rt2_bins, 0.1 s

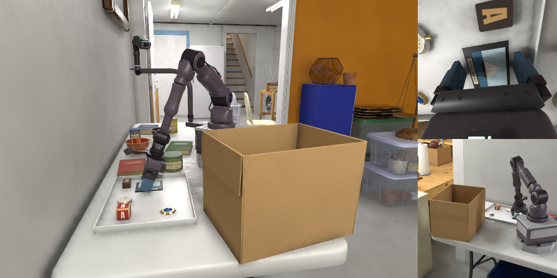R 401 -76 22, 26 -24 -94, -69 -73 0, 94. Camera 1015 652 424, -79 -56 -24, -58 81 0

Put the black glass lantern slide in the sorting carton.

0 128 128 128 128 128 128 49
